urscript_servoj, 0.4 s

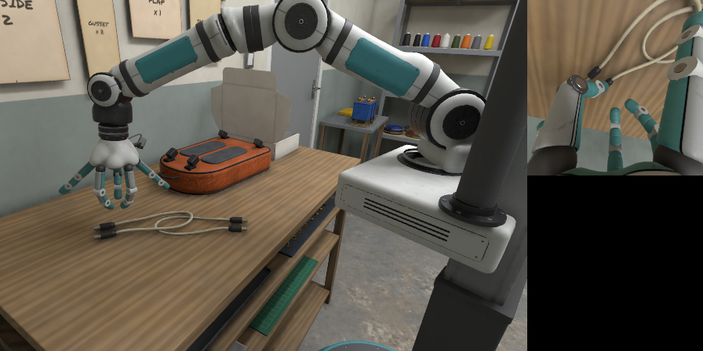R joints -44 57 59 5 61 -116, 564 509 100, -1 9 -100, -93 38 4, 36, tips 0 -30 147, 113 -37 129, 14 20 147, -14 20 147, -113 -37 129. Torso joints 730. Base. Camera -124 715 452, 65 -65 -39, -69 -72 5
servoj([-0.7639, 1.0006, 1.0243, 0.0828, 1.0603, -2.0290])
rq_move(196)
set_thumb([0.000, -0.030, 0.147])
set_index([0.113, -0.037, 0.129])
set_middle([0.014, 0.020, 0.147])
set_ring([-0.014, 0.020, 0.147])
set_little([-0.113, -0.037, 0.129])
set_torso([0.730])
set_base([0.000, 0.000, 0.0000])

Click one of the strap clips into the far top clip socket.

servoj([-0.7289, 1.1261, 0.8447, 0.0861, 1.0520, -2.1536])
rq_move(210)
set_thumb([0.000, -0.024, 0.146])
set_middle([0.013, 0.017, 0.146])
set_ring([-0.013, 0.017, 0.146])
